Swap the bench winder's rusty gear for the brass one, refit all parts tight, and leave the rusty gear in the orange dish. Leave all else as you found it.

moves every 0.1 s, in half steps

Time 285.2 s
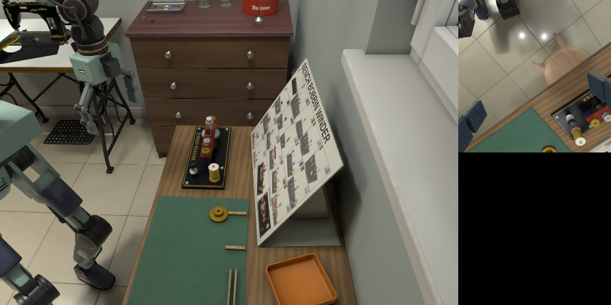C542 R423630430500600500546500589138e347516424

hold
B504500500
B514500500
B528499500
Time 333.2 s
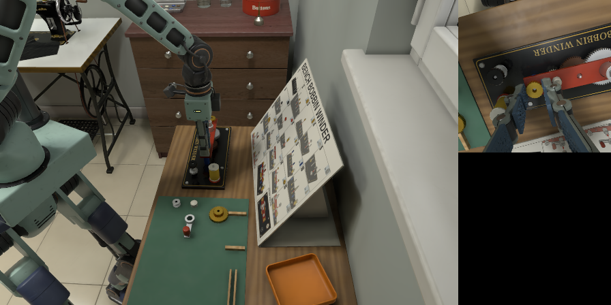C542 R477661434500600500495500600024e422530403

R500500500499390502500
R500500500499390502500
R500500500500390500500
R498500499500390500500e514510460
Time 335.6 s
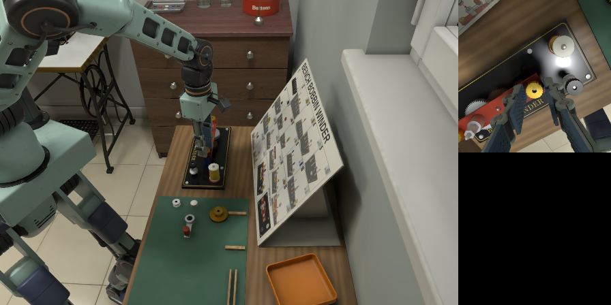C542 R477660434501600500454500411029e432540377

R500500500500608500500
R500500500500608500500
R499498502500608500500
R500498500500608500500
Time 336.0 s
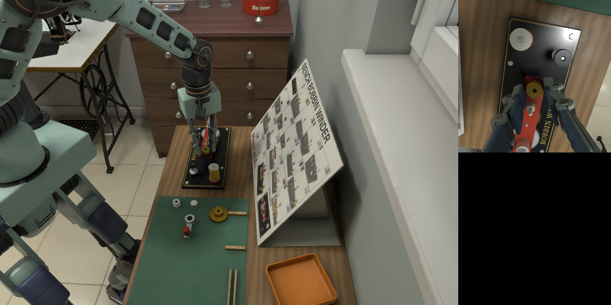C542 R477660434500600500404500473029e428535386

R500500500500608500500
R500502500500608500500
R500500500500608500500
R500500500500608500500
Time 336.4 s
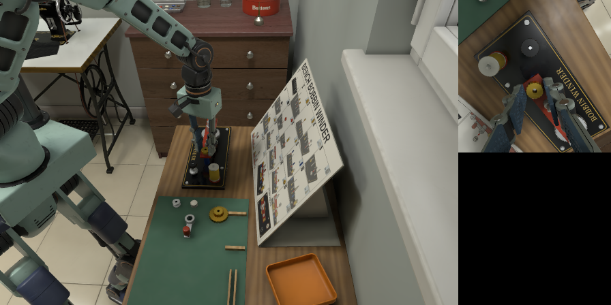C542 R477660434500600500415500553029e425532394

R500500500500608500500
R500500500500608500500
R500500500500608500500
R500500500500608500500
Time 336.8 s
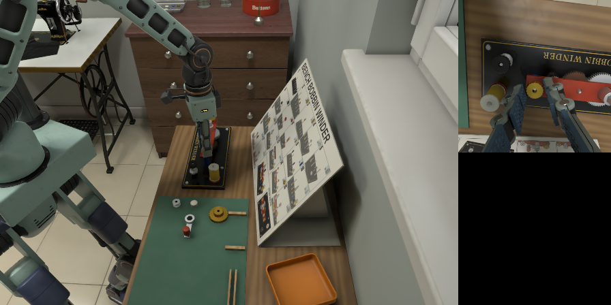C542 R477661434500600500480500598029e423530401

R500500500500608500500
R500498500500608500500
R500500500500608500500e491498522
R500500500500608500500
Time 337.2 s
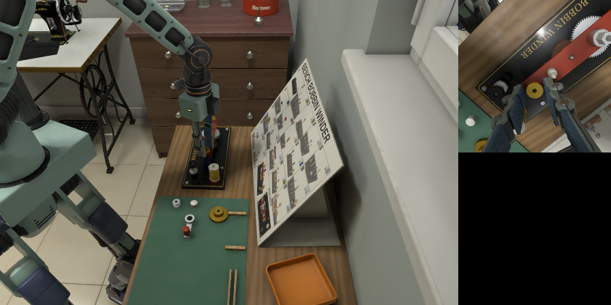C542 R477661434500600500559500581029e420529407

R500500500500608500500
R499500502500608500500
R498500499500608500500
R498500499500606500500
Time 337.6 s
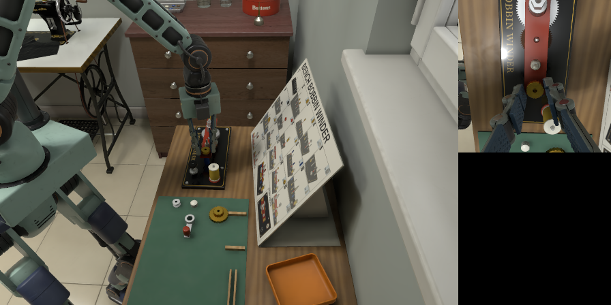C542 R477661434500600501599500512029e418529413

R500500500500608500500
R500500500500600500500
R500500500500562500500
hold
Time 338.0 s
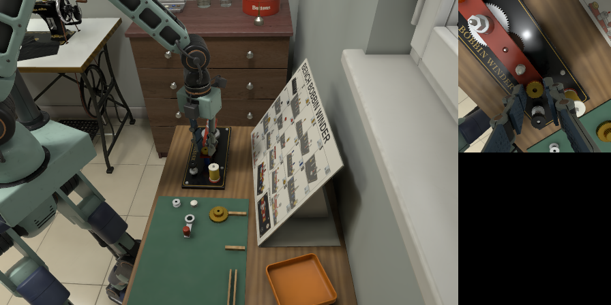C542 R477661434500600501590500455029e416529418

hold
hold
R500500500500492500484
R500500500500478500500
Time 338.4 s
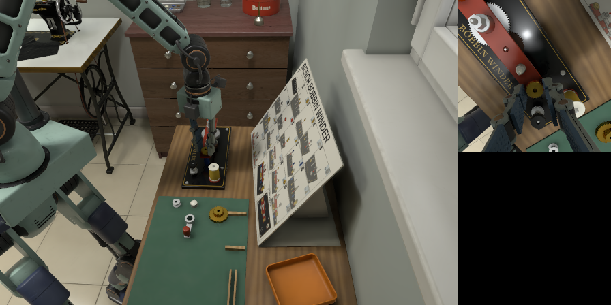C542 R477661434500600501591500459025e416529418

R500500500500444500500
R500500500500410500500
R500500500500396500500
R500500500500392500500
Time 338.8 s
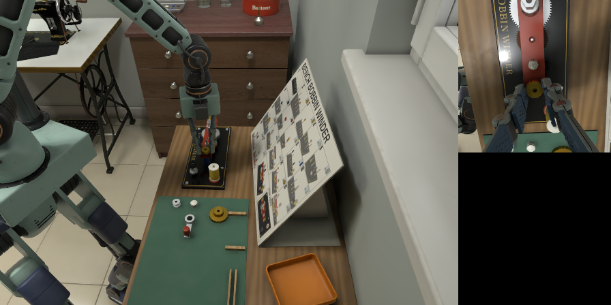C542 R477661434500600500597500525024e418529414

R500500500500390500500
R500498500500392500500
R500498500500392500500
R498498499500392500500
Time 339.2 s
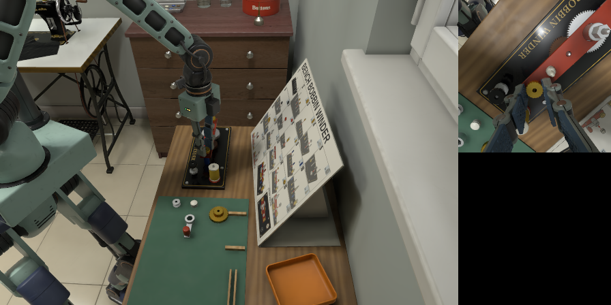C542 R477660434500600500548500588024e420529408

R498498499500392500500
R498498499500392500500e514504464
R498498499500392500500
R498498499500392500500
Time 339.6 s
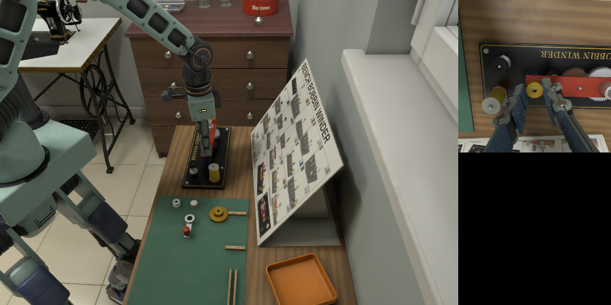C542 R477660434500600500469500595024e423530401

R498498499499394502500
R498498499499392502500
R498498499500390500500
R498498499500392500500
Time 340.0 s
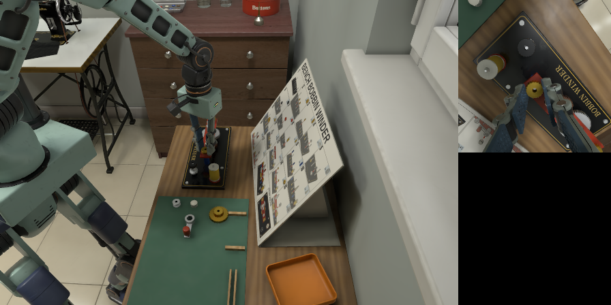C542 R477660434500600500414500551024e425532394

R498498499500392500500
R498498499500392500500
R501496498500392500500
R501496498500392500500
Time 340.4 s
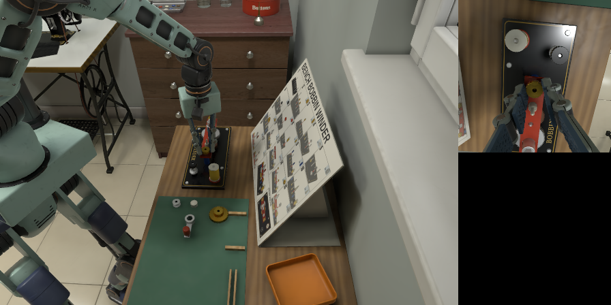C542 R477660434500600500408500462024e428535387

R501496498500392500500
R501496498500392500500e515524458
R500496500500392500500
R501496498500392500500
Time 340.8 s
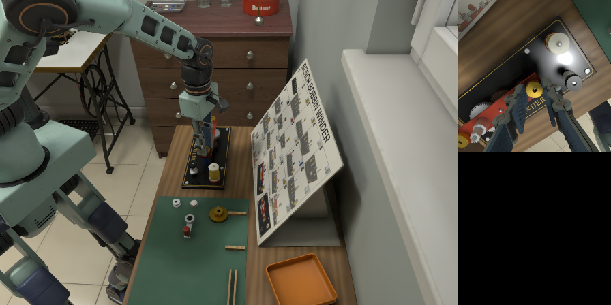C542 R477660434501600500464500407024e431539378

R500500500500392500500
R500502500500400500500
R500500500500436500500
R500500500
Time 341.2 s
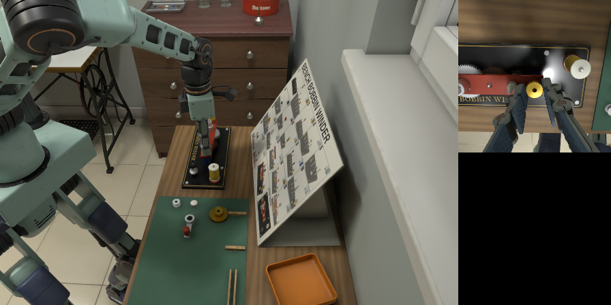C542 R477660434501600500522500403024e434544372

hold
hold
R500494500500500500500
R497488496500506500500
R487478473500538500500
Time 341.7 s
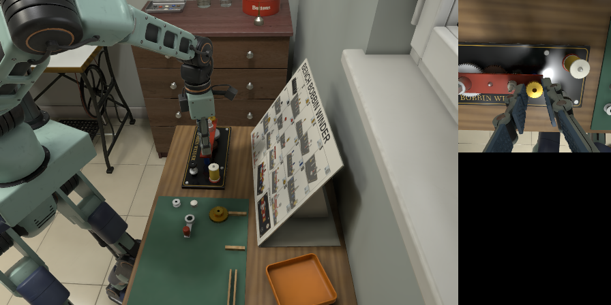C542 R477658434501600500520500402024e433544372

R477474445500572500500
R465482424502586501500
R460494412502588501500
R459500409499590502500
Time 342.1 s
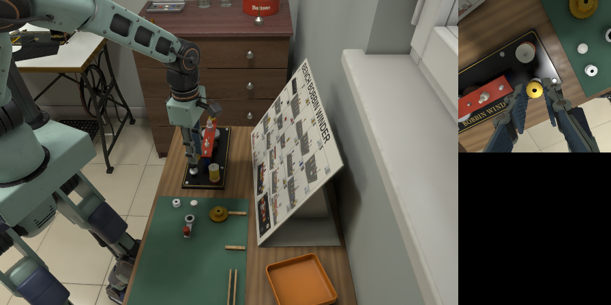C542 R471655418501600501462501408024e418532369

R459500409499590502500
R461504410499588502500
R460512412499588502500
R464532421499588502500
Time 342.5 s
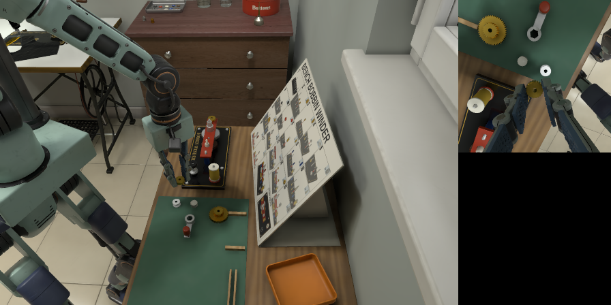C542 R462656398501600501412501453024e405525370

R470552431497588501500
R482564457497588501500
R490566484497582501500
R497550496498552499500
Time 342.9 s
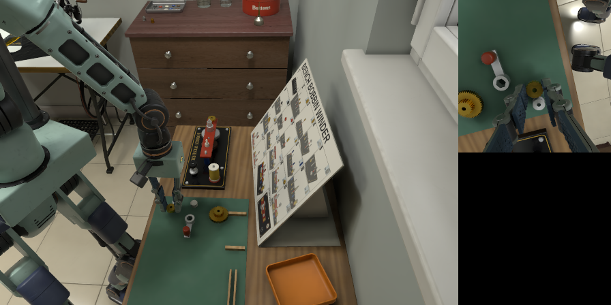C542 R457669388500600500401500517024e411527371

R500528500
R500510500500502500500
hold
hold
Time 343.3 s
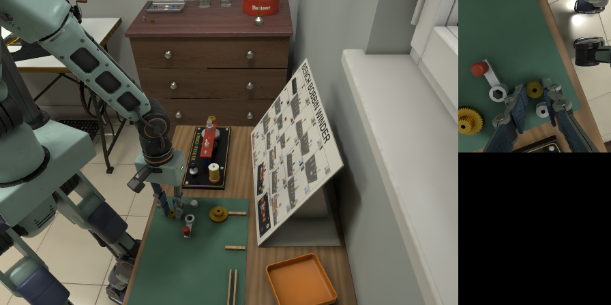C542 R457673388500600500403500525024e414528372

R500500500
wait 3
R500500500500500500510
R500500500500500500509
hold
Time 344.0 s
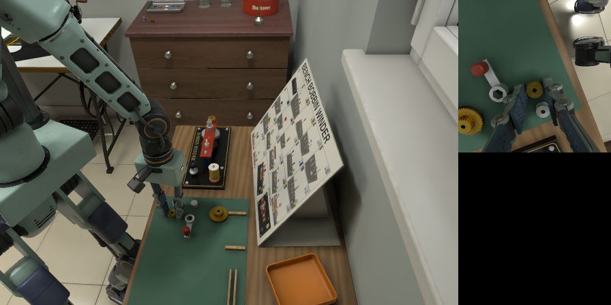C542 R457673388500600500403500525032e414528372

hold
R500496500
R499486502
R503470508500516500500
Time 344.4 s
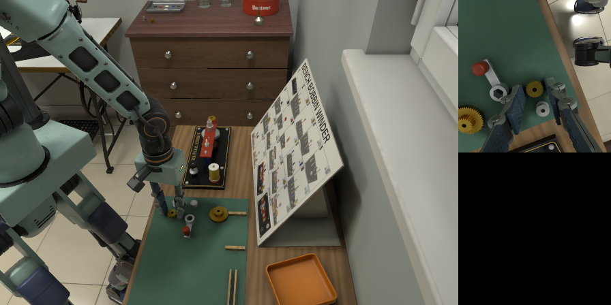C542 R457671388500600500403500525033e413528372

R508448524500556500500
R514440548500588500500
R520448575500600500500
R525464592500600500500
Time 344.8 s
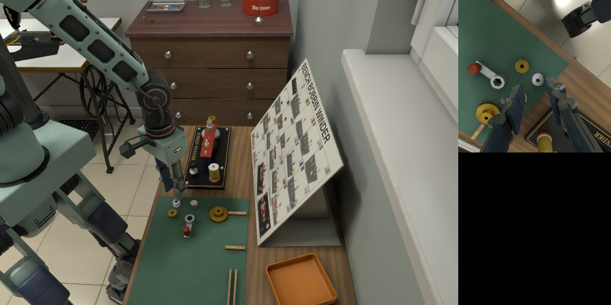C542 R460660398500600500431500573033e407522383

R528476598500602500500
R529480601500602500500
R529480601502602501500
R528480602503602499500
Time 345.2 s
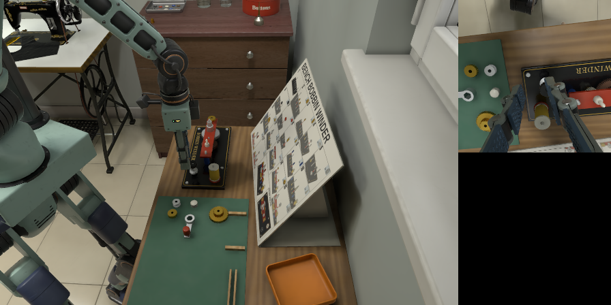C542 R466655420500600500502500600033e410522396

R527482600501600498500
R528480602500602500500
R529480601500602500500
R529482601501604498500
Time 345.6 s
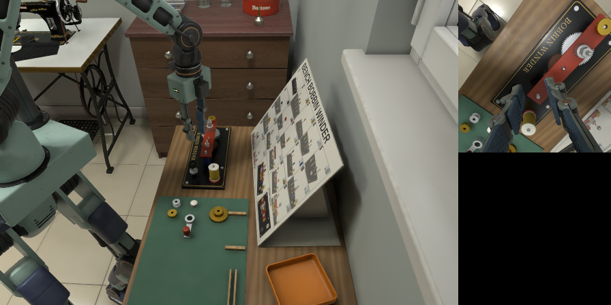C542 R472651442499600499570501571033e414525409

R527482601501604498500
R527490601501602498500
R528506598501602498500
R524524584501586498500
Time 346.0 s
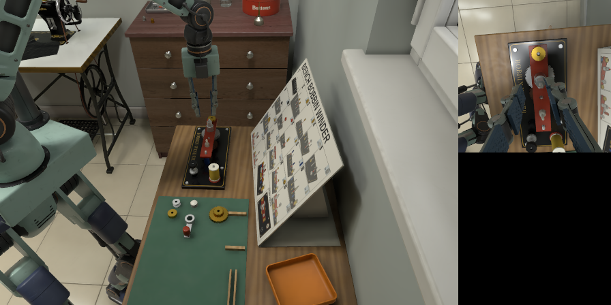C542 R478649464499600500600501502033e417531423

R515544557501548498500
R509546527
R504528506
hold
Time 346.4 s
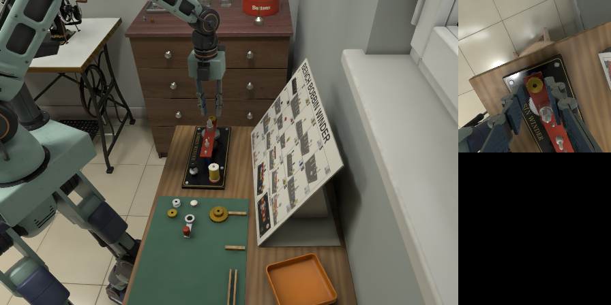C542 R480657473500600500598500480033e421537431

hold
R500498500
hold
hold
R500510500e510504494
